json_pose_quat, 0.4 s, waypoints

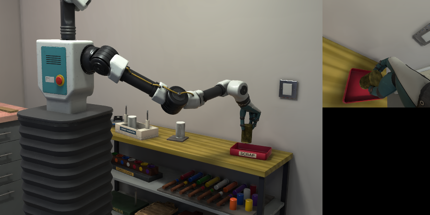R 503 -659 134, 1 0 -100, 93 -37 1, 43, tips 15 16 124, 24 74 126, 6 73 125, -10 43 56, -22 42 51. Base. Camera -1272 -1176 567, 86 48 -19, 49 -87 2
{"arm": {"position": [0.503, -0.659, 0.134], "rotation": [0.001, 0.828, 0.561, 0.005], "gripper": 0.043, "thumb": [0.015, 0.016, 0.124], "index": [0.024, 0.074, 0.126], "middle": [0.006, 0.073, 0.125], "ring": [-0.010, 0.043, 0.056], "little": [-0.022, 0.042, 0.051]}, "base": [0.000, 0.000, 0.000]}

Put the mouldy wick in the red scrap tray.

{"arm": {"position": [0.502, -0.662, 0.120], "rotation": [0.000, 0.858, 0.514, 0.005], "gripper": 0.027, "thumb": [0.016, 0.031, 0.122], "index": [0.023, 0.066, 0.124], "middle": [0.006, 0.066, 0.123], "ring": [-0.010, 0.043, 0.055], "little": [-0.021, 0.042, 0.051]}, "base": [0.000, -0.001, 0.000]}
